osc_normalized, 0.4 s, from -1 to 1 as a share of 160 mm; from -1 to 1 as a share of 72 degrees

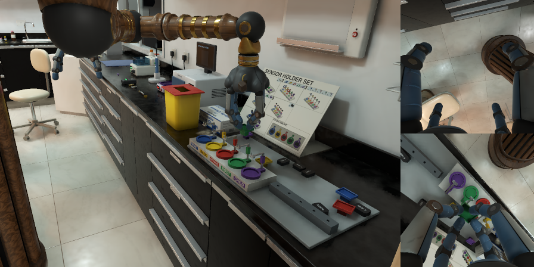R 497 -450 188, 3 -3 -100, 56 83 -1, 30, tips 0 -25 177, 20 -1 178, -1 25 178, -20 -1 178. L 507 268 263, 0 0 -100, 0 -100 0, 195, tips 0 110 179, 110 0 179, 0 -110 179, -110 0 179. Base. Camera -336 -696 506, 83 40 -39, 45 -89 4

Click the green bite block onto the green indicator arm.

[-0.010, 0.079, 0.016, -0.001, -0.003, 0.000, 0.84, 0.000, -0.025, 0.018, 0.034, 0.000, 0.025, 0.006, 0.031, 0.019, -0.034, 0.000, 0.025, 0.000, -0.002, 0.000, 0.000, 0.000, 0.000, -1.00, 0.000, 0.000, 0.000, 0.000, 0.000, 0.000, 0.000, 0.000, 0.000, 0.000, 0.000, 0.000, 0.000, 0.000, 0.000]
